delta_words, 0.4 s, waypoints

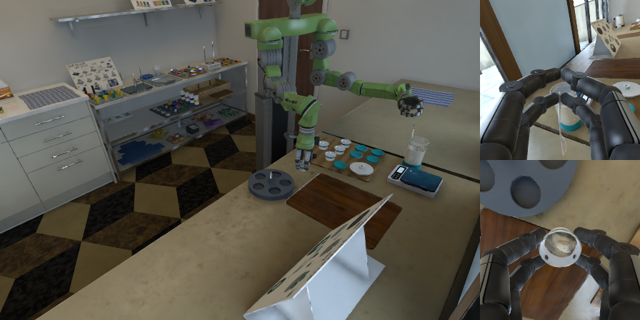R 239 662 987, 0 100 -1, 38 1 93, 32, tips 18 -24 146, 18 24 146, -18 25 146, -18 -24 146. L 783 543 1217, -25 0 -97, -94 26 24, 0, tips 18 7 146, 18 -6 146, -18 -7 146, -18 8 147. Base. Camera 759, -2 54 84, 100 5 0

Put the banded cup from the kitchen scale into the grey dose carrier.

R left 86 down 11 away 27 tipaway 1 cw 3 close 15t500504498i502494499m502493498r502507498 L left 1 up 1t500499499i500503499m500504498r500496498
